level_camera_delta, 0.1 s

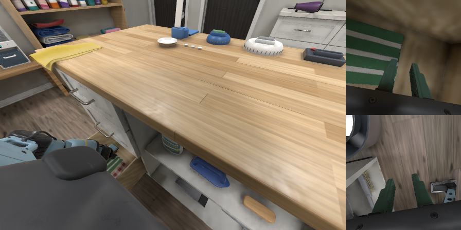R 393 535 -319, 1 100 -1, -57 0 -82, 31. L -414 800 397, -17 88 44, 55 -28 79, 25. Base. Head 35 46. Camera 1009, 0 72 69, 100 0 0

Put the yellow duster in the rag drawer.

L493479484498500501500 B500500500
